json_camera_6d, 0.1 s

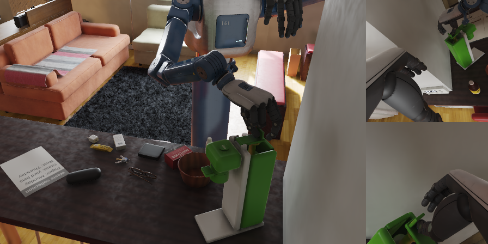R 263 34 1035, 29 91 29, 71 0 -70, 33, tips 20 37 175, 30 95 178, 6 90 178, -14 61 79, -31 59 72. L 373 -387 1301, 0 83 55, -19 -54 82, 136, tips 21 16 175, 30 -149 177, 6 -149 178, -18 -150 173, -40 -147 146. Camera 1033, 0 -83 -55
{"right": {"position": [0.263, 0.034, 1.035], "rotation": [0.641, -0.410, 0.649, 0.711, -0.001, -0.703], "gripper": 0.033, "thumb": [0.020, 0.037, 0.175], "index": [0.030, 0.095, 0.178], "middle": [0.006, 0.090, 0.178], "ring": [-0.014, 0.061, 0.079], "little": [-0.031, 0.059, 0.072]}, "left": {"position": [0.373, -0.387, 1.301], "rotation": [-0.981, 0.108, -0.162, -0.195, -0.544, 0.816], "gripper": 0.136, "thumb": [0.021, 0.016, 0.175], "index": [0.030, -0.149, 0.177], "middle": [0.006, -0.149, 0.178], "ring": [-0.018, -0.150, 0.173], "little": [-0.040, -0.147, 0.146]}}

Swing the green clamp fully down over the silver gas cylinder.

{"right": {"position": [0.264, 0.042, 1.037], "rotation": [0.641, -0.410, 0.649, 0.711, -0.001, -0.703], "gripper": 0.053, "thumb": [0.017, 0.018, 0.176], "index": [0.030, 0.095, 0.178], "middle": [0.007, 0.089, 0.178], "ring": [-0.014, 0.062, 0.079], "little": [-0.030, 0.059, 0.072]}, "left": {"position": [0.375, -0.386, 1.300], "rotation": [-0.981, 0.107, -0.162, -0.194, -0.545, 0.816], "gripper": 0.136, "thumb": [0.021, 0.016, 0.175], "index": [0.030, -0.149, 0.177], "middle": [0.006, -0.149, 0.178], "ring": [-0.018, -0.150, 0.173], "little": [-0.040, -0.147, 0.146]}}
